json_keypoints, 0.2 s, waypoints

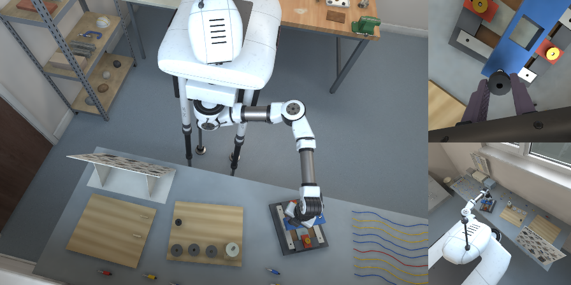R 568 447 159, 2 0 -100, 38 93 1, 30. Base. Camera 888 141 1284, -48 -8 -87, -22 98 3
{"arm": {"points": [566.3, 447.0, 279.5, 558.7, 424.1, 159.3, 577.5, 470.5, 159.7]}, "base": [0.0, 0.0, 0.000]}

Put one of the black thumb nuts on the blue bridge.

{"arm": {"points": [567.3, 447.5, 278.5, 564.4, 438.1, 158.5, 571.9, 456.6, 158.5]}}
